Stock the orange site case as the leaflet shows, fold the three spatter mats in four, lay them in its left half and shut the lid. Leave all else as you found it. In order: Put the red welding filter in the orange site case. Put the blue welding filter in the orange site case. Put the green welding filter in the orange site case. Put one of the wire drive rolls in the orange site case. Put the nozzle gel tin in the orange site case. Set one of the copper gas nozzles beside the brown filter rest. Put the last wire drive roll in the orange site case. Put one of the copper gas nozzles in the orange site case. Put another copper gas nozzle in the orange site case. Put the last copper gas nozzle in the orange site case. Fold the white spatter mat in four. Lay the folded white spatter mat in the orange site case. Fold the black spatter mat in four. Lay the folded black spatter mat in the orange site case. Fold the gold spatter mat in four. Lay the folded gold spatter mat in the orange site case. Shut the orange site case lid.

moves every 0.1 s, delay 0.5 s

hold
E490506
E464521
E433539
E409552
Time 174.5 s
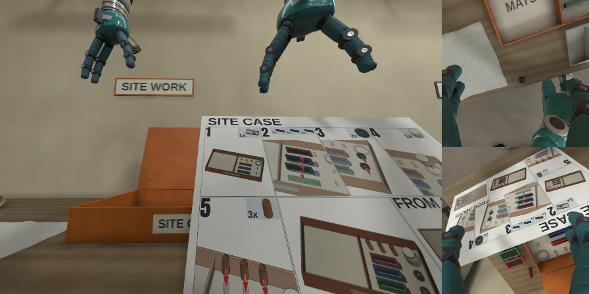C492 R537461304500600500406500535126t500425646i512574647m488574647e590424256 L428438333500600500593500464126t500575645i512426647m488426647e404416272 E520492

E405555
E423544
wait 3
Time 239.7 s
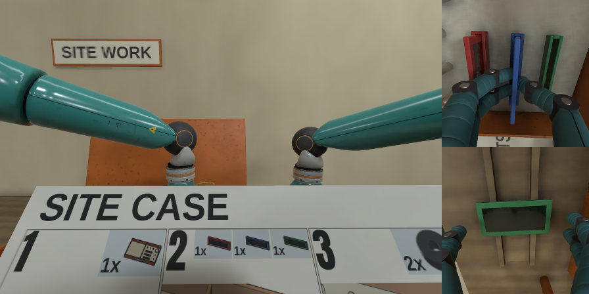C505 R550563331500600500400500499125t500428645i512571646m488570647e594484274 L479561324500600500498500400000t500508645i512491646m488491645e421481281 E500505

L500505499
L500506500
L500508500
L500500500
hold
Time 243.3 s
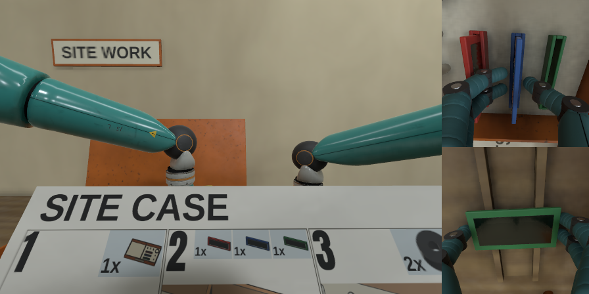C505 R550571330500600500400500499106t500437646i512560647m488560647e593488274 L479563324500600500498500400019t500519645i512482647m488482646e421481281 E500505

R500499500 L500498500t500501500i500499499m500499500
R500491500 L500491500
R500481500 L500481500500499500500t500504500i500497500m500497500
R500468500500499500500 L500469502500497500500t500503500m500497500
R499460500500498500500 L500462506500496500500t500503500i500497500m500497500
R497456501500496500500e503475499 L500460512500493500500i500498500
R496457500499494500500e500475500 L500462515499491500500t500502500i500498500m500498500
R495458500500493500500e500477499 L501465515499489499500t500501500
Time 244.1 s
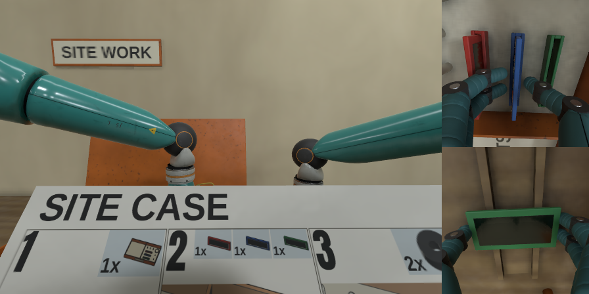C505 R550570330500600500400500499105t500437646i512559647m488559647e593487274 L479561324500600500498500400020t500519645i512482646m488482646e421481281 E500505

R494461499501492501500 L502468512498489498500
R492468498502491502500 L503472506498489496500
R490476496503490503500 L503477500497488495500i500499500
R488483495504489505500 L503480497497488494500
R487487495506489506500 L503481495497488493500
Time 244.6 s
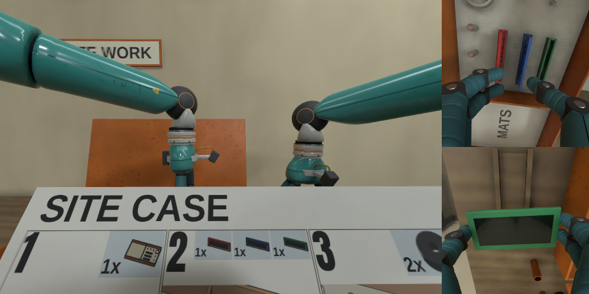C505 R549549330500600500400500493105t500437646i512559647m488559647e596476274 L479542329500600500509500400028t500523645i512478646m488478646e422471281 E500505

R487490494506488506500 L504482494496488492500
R487489494506488506500 L504481494496487492500t500501500m500499500
R487489494506488506500 L504482495496487492500
R487489495506488506500 L503482495496488492500
R487490495506488507500 L503482494496488492500
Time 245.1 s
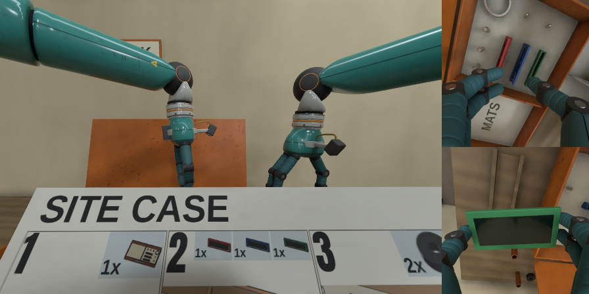C505 R544533329493600506404495473105t500437646i512559647m488559647e598469272 L481527331510599496532493406029t500524645i512477647m488477646e422466280 E500505

R487490494506488507500e508498494 L504482494497488493500i500499500
R488490494506488506500 L504482494497488493500
R487489494506487506500 L504481494496488492500
R487490494506487506500 L503482494496488492500
R487490495506488507500 L503482494496488492500t500501500m500499500
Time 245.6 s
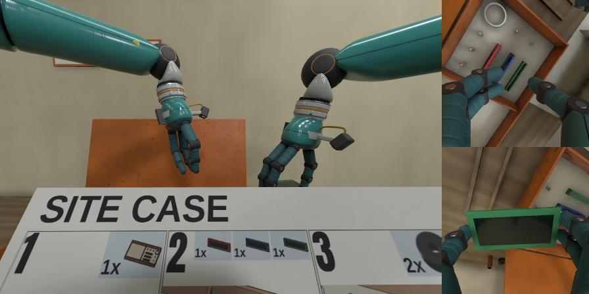C505 R536527326480597514413489451105t500437646i512559647m488559647e603469269 L483517328526596494552481417031t500524645i512477647m488477646e416463278 E500505

R487489495506488507500 L504482493496488492500
R487490495506488506500 L504483494496488493500
R487490495506488506500 L504483495496488493500
R488490495506488506500 L505486495495489493500t500501500i500499500
R488490495506488506500 L507491495493490493500
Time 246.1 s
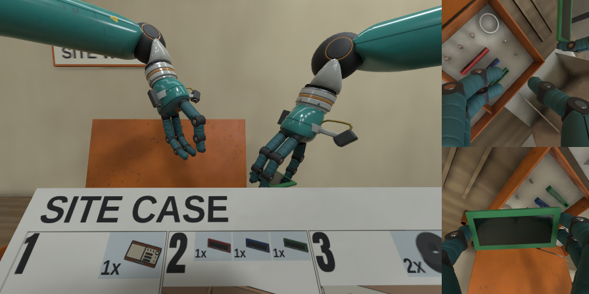C505 R529521323465592519429487431105t500437646i512559647m488559647e607469266 L485507325540591495566468432031t500524645i512476647m488477646e409461275 E500505

R487489495506488507500 L509495496491491493500m500499500e498500499
R487490495506488507500 L509498496490492493500
R487490495506488506500e501503500 L510499496489492494500i500499500
R486489495507488506500e500502501 L510500496488493494500
R487489495506488506500 L510499497489493494500
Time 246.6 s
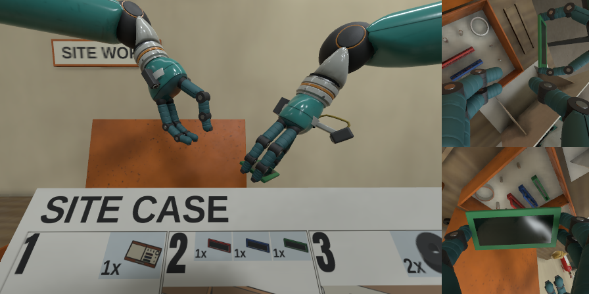C505 R521516320451585520448489415105t500437646i512559647m488559647e609471264 L488498321553585498573453451033t500526645i512476647m488476647e403459272 E500505

R489491496505489506500 L509500497491493494500
R491492497505491505500 L507500497492494495500t500501500m500499500
R493495497503493504500 L505501498494496496500
R494496498502495503500 L504500499496497497500
R497498499
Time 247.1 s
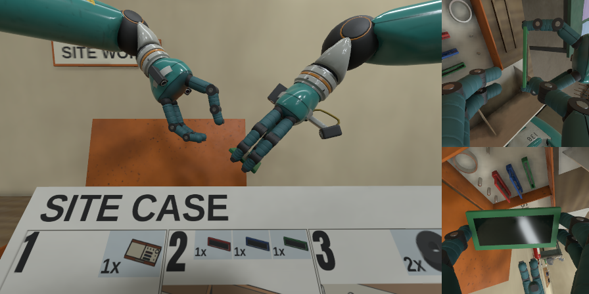C505 R514510317437576516469495405105t500437646i512559647m488559647e610473264 L494497319563577491573437473034t500526645i512475647m488475647e403461273 E500505

L501500499499500500500
L500500500
hold
Li500501500m500501500
L501502499t500496499i500503499m500503499
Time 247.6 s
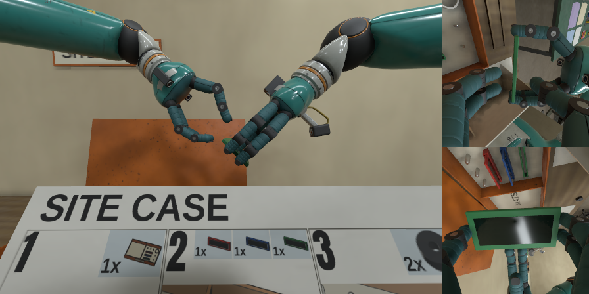C505 R509506316430571512483500401105t500437646i512559647m488559647e609476265 L497496318570571488570429487036t500527645i512475647m488474647e402464273 E500505

L503504499t500497500i500503500m500503500
L505506499t500494499i500505499m500504499
L507506499t500498500i500502500m500502500
L507507499t500497500i500502500m500502500
L507507499t500492498i500506499m500507499
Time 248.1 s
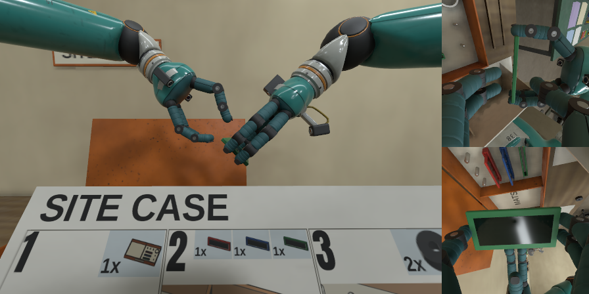C505 R509506316430570512483500401105t500437646i512559647m488559647e609476265 L497496318570571487570429488036t500527645i512475647m488474647e403464273 E500505

L507507499t500500501i500500501m500500501
L508507499t500495499i500505499m500504499
L507507499t500500502i500501501m500501501
L505505499t500496499i500504499m500504499
L503504499t500500501i500501501m500501501
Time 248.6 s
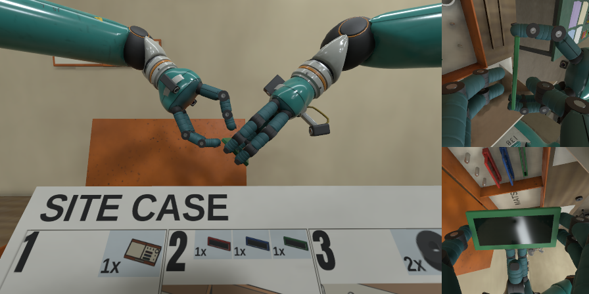C505 R509506316430571512483500401105t500437646i512559647m488559647e609476265 L500499317569571487570429487027t500522645i512479646m488478646e404465274 E500505

R500500500 L503503499t500496498i500503499m500503499
Lt500491497i500507498m500507498
Lt500502500i500499500m500500501
Lt500504502m500498501
hold
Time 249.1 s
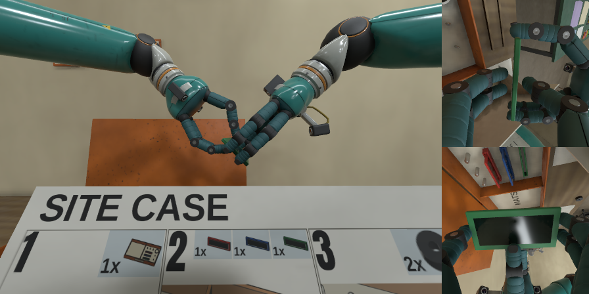C505 R509506316430571512483500401105t500437646i512559647m488559647e609476265 L504503317569571487570429487016t500517645i512484646m488483646e406467275 E500505

Lt500498501i500503501m500503500
Lt500496500
Rm500492500 Lt500495500m500505500
Lt500495500i500505500m500504500
Lt500496500i500505500m500504500
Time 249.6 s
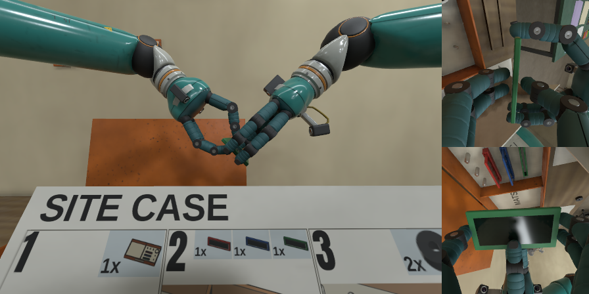C505 R509506316430571512483500401105t500437646i512559647m488559647e609477265 L504504316569571487570429487015t500516645i512484646m488484646e406467275 E500505

Lt500495500i500505500m500505500
Lt500501500i500501500m500502500
Lt500492497i500506497m500505498
Lt500485492i500512494m500511495
Lt500478488i500516492m500515492
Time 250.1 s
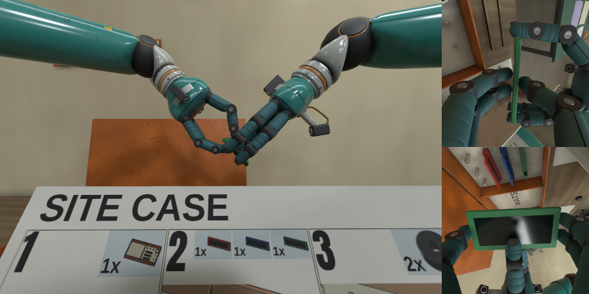C505 R509506316430571512483500401105t500437646i512559647m488559646e609477265 L504504316570571487570429487006t500512645i512488647m488489646e406467275 E500505

Lt500480489
Lt500480489i500516492m500515493
hold
hold
Rt500506501i500495501m500496501
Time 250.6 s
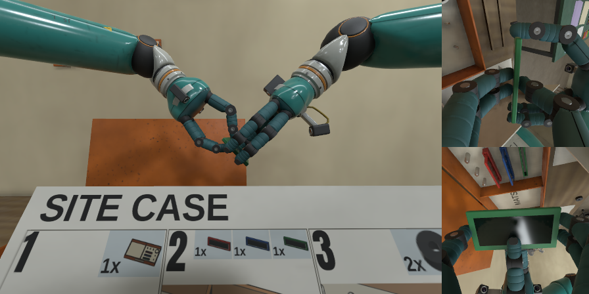C505 R509506316430570512483500401105t500437646i512559647m488559646e609477265 L504504316569571487570429487001t500509645i512491647m488491646e406467275 E500505

Rt500499500i500500501m500500501
Rt500498500i500502500m500502500
Rt500497500i500502500m500502500
Rt500497500i500503500m500504500
Rt500494500i500508500m500509500
Rt500494500i500508500m500509500
Rt500496500i500506500m500505500
Rt500499500
hold
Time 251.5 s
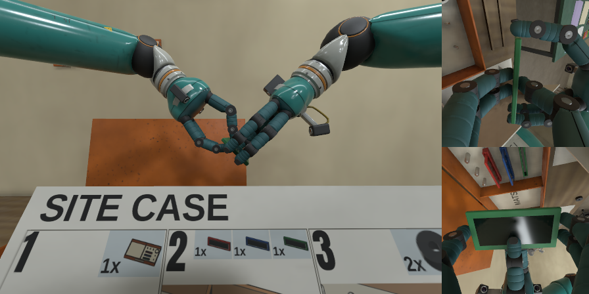C505 R509506316430571512483500401110t500434645i512561647m488561646e609476265 L504504316569571487570429487000t500509645i512491646m488491646e406467275 E500505

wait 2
R504496499
R508492498
R509490498
R509491499
R509491499
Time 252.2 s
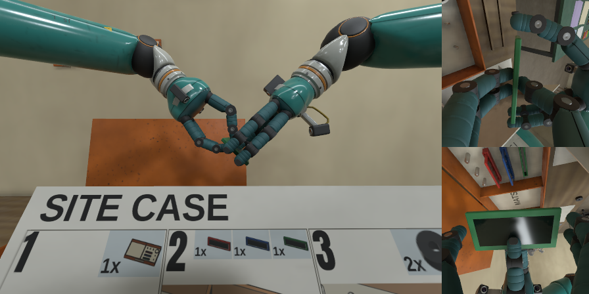C505 R509506316430571512483500401126t500428645i512571647m488571646e609477265 L504504316569571487570429487000t500509645i512491646m488491646e406467275 E500505

R509491499
R505494499
hold
hold
R503500500499501498500 L498502500502502501500
